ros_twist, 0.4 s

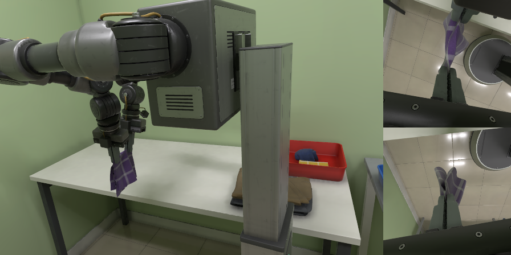R 424 -44 271, 10 21 -97, -97 -18 -14, 3. L 407 48 270, 17 -17 -97, -98 -17 -14, 3. Base. Camera -249 685 636, 45 -84 -30, -89 -45 -8

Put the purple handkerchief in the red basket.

right_twist: {linear: {x: -0.001, y: -0.003, z: 0.000}, angular: {x: 0.00, y: 0.00, z: -0.02}}
right_gripper: {position: 0.000}
left_twist: {linear: {x: 0.000, y: -0.003, z: -0.001}, angular: {x: 0.00, y: 0.00, z: 0.00}}
left_gripper: {position: 0.006}
cmd_vel: {linear: {x: 0.000, y: 0.000}, angular: {z: -0.370}}
